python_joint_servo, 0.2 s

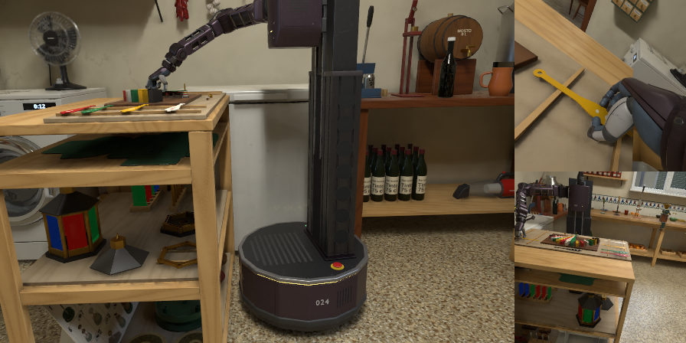R joints 90 64 -120 87 66 -25 54, 550 -347 847, 3 17 -99, 99 -15 0, 13, tips 14 20 90, 15 54 91, 5 37 60, -8 34 54, -18 33 48. Torso joints 653. Base. Camera 394 1331 944, -15 -95 -27, -99 17 -2
arm.servo_j([1.577, 1.124, -2.100, 1.515, 1.150, -0.444, 0.936])
arm.gripper.move(0.013)
arm.move_thumb(0.014, 0.020, 0.090)
arm.move_index(0.015, 0.054, 0.091)
arm.move_middle(0.005, 0.037, 0.060)
arm.move_ring(-0.008, 0.034, 0.054)
arm.move_little(-0.018, 0.033, 0.048)
torso.move(0.653)
base.move(0.000, 0.000, 0.000)

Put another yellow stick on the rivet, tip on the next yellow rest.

arm.servo_j([1.577, 1.121, -2.100, 1.510, 1.156, -0.444, 0.932])
arm.gripper.move(0.009)
arm.move_thumb(0.014, 0.023, 0.090)
arm.move_index(0.015, 0.051, 0.091)
arm.move_middle(0.005, 0.037, 0.059)
arm.move_ring(-0.008, 0.034, 0.052)
arm.move_little(-0.017, 0.034, 0.047)
